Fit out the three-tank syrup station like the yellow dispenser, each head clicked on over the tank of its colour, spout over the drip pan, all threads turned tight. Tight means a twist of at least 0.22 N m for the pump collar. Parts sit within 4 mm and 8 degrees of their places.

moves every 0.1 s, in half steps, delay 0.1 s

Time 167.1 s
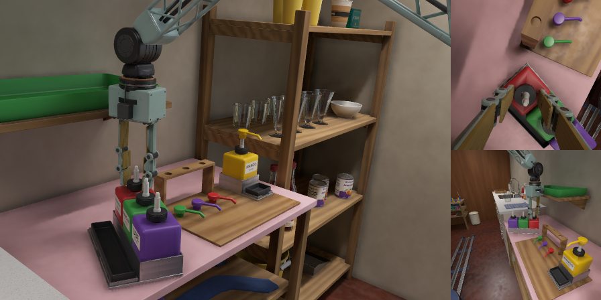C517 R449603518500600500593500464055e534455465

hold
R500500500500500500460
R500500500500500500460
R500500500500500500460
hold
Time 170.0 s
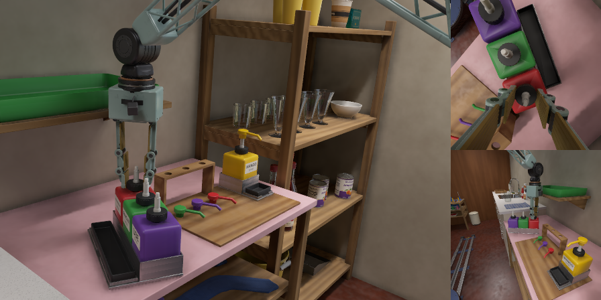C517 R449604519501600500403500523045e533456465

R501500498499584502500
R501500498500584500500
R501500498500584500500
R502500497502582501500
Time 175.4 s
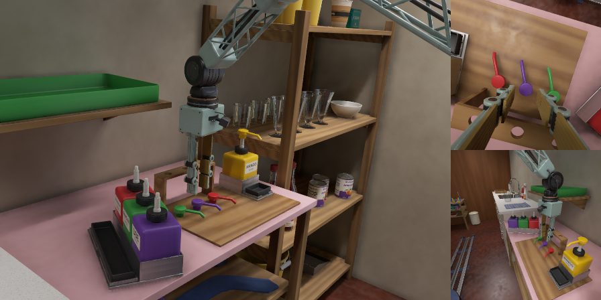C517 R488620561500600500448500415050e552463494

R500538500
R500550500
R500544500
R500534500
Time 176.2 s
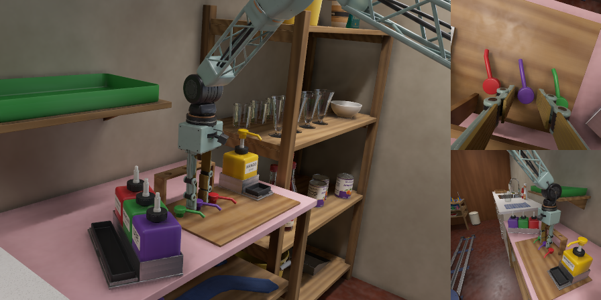C517 R488633561501600500448500415050e550471497

hold
R500500500500500500460
R500500500500500500460
R500500500500500500460
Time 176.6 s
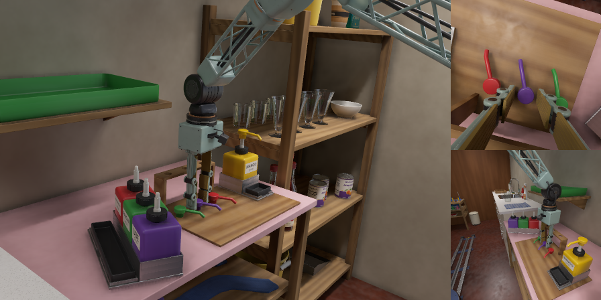C517 R488633561500600500448500415047e550471497

R500500500500500500460
R500500500500500500465
hold
R500494500
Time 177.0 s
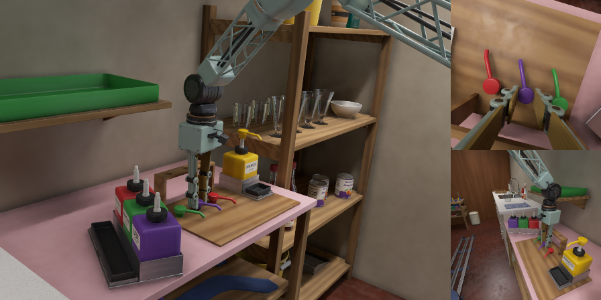C517 R488633561500600500448500415033e550471497

R500464500
R500430500
R500402500
R498392499
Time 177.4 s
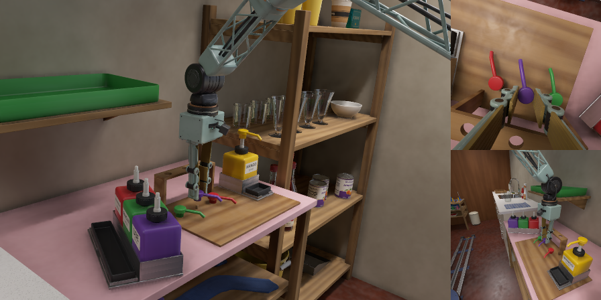C517 R488620561499600501448500415033e553462494

R498390493498502499500
R497396482498508499500
R491422460497532498500
R486446438497558498500
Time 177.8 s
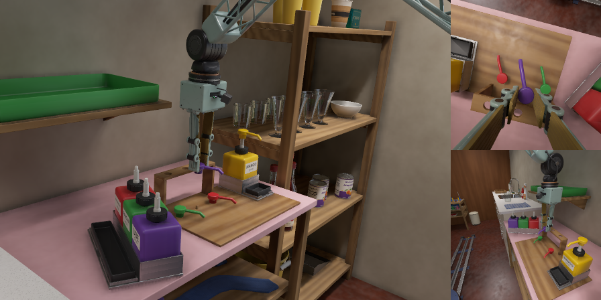C517 R487600558499600501443500418033e556451489

R480464423498572499500
R481468415498574499500
R481470415498572499500
R481472415497572498500
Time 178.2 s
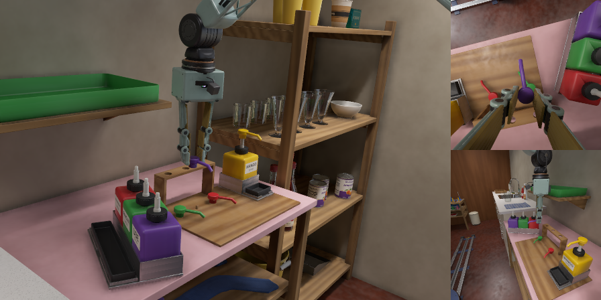C517 R483592539500600501407500463033e555438475

R481470415496572499500
R481470415497572500500
R482472414497570500500
R480476413497570500500
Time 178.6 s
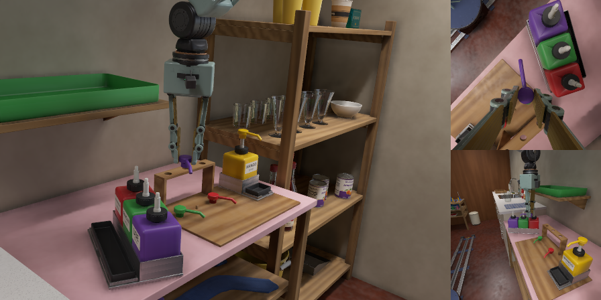C517 R479586523500600501401500510033e555432467

R479480411496570499500
R479486414496572499500
R482492417497572500500
R482498417497570500500
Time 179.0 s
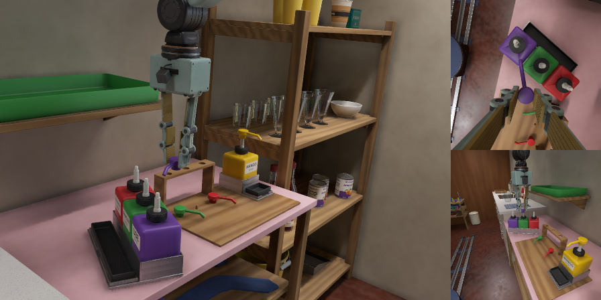C517 R475582505500600501420499559033e554425455

R481496415497568500500
R481500415498568499500
R481500415497570500500
R483504425497560500500
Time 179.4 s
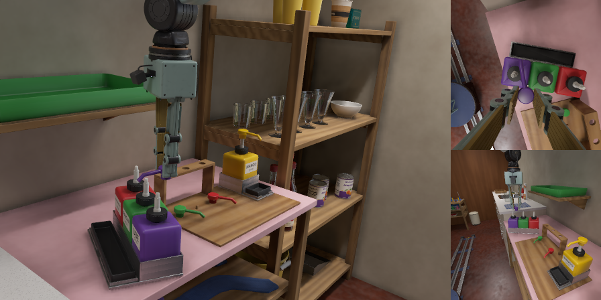C517 R470582484500600501466499594033e551421442

R489514450497540500500
R493520474497522500500
hold
hold
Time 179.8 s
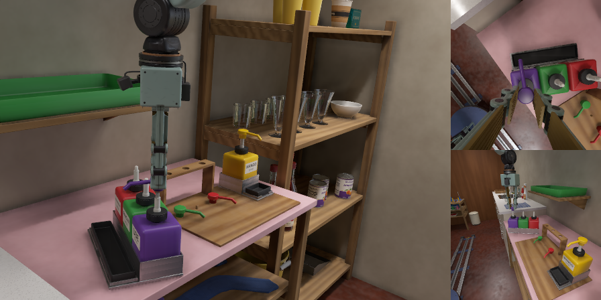C517 R469585477500600500486500599033e549421439

hold
hold
R500506500
R497512500
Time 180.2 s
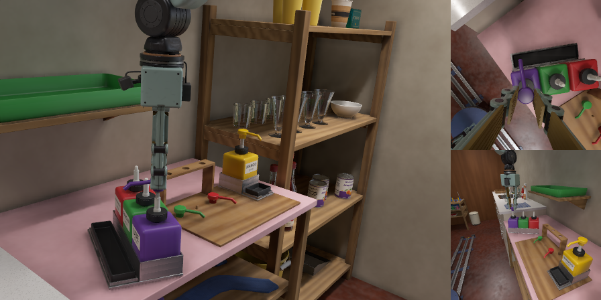C517 R469585477500600500486500599033e548422440

R497516500
R500514500
R500508500
hold
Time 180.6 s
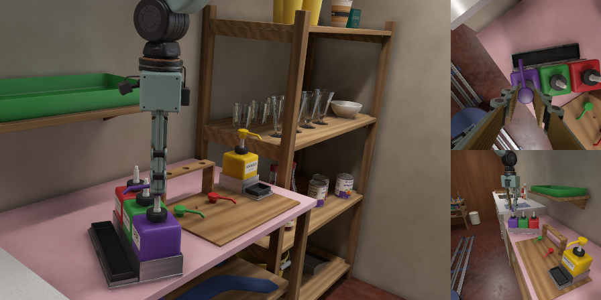C517 R469587477500600500486500599033e547423440

hold
R500512500
R500520500
R500524500
R500526500
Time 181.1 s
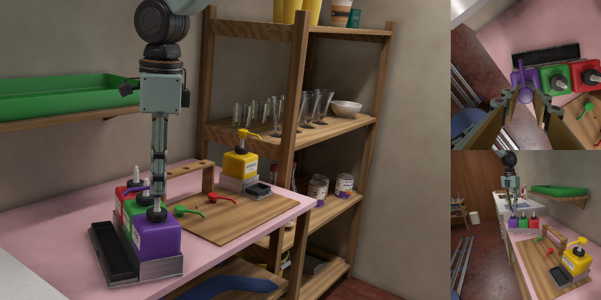C517 R469588477500600500486500599033e547424440

R500522500
hold
hold
R500508500
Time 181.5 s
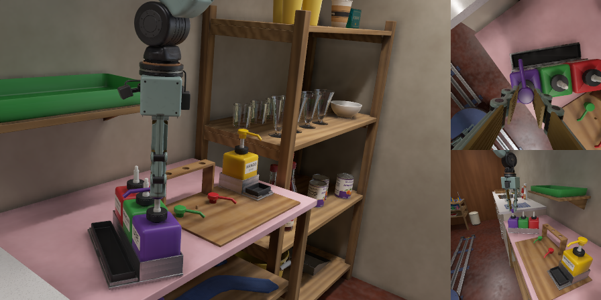C517 R469589477500600500486500599033e546424440

R500500500
R500498500
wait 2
R500496500500500500517
hold
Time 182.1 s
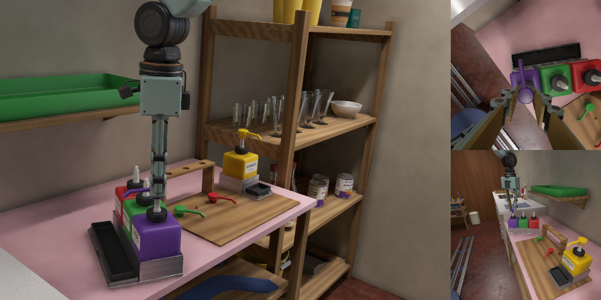C517 R469589477500600500486500599035e547424440

hold
hold
R501488506
R502462514
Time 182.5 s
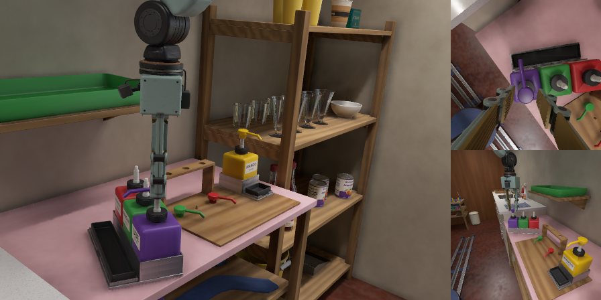C517 R469588477500600500486500599050e547423440

R503454528500484500500
R505468542500456500500
R503488557500436500500
R506498566500428500500
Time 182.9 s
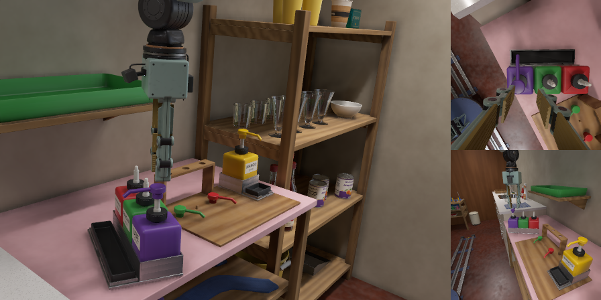C517 R469581484500600500465500594050e550421442

R508506573500428500500
R507514577500426500500
R508520576501426498500
R508524576503428500500
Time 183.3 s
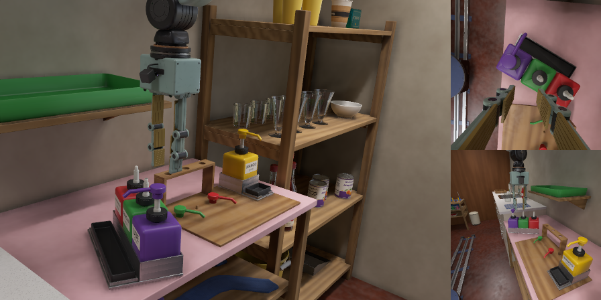C517 R471582500500600499421501561050e551425451

R510528574502428501500
R509530572502428501500
R508530570502428501500
R506530569503428502500
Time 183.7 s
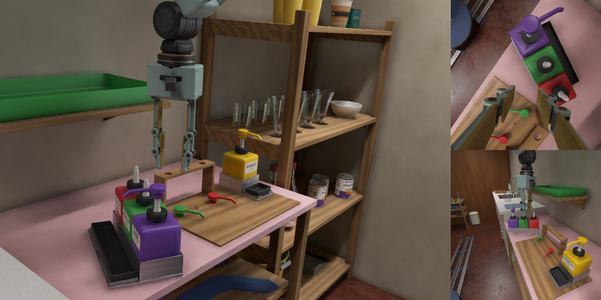C517 R473588515501600498401501512050e550432461

R508532570503428502500
R506532569503428502500
R506532569502426501500
R508534567503426500500
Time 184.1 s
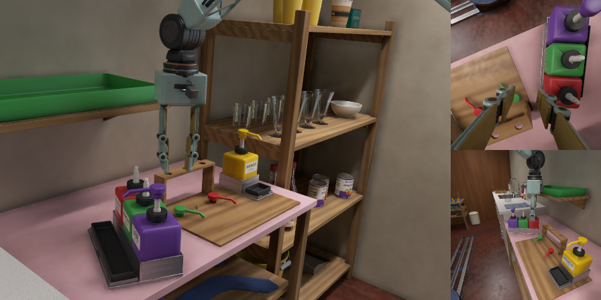C517 R474595530500600499409500458050e549440471

R507536565503426502500
R505550555503434502500
R505574545502456501500
R503590531503476500500
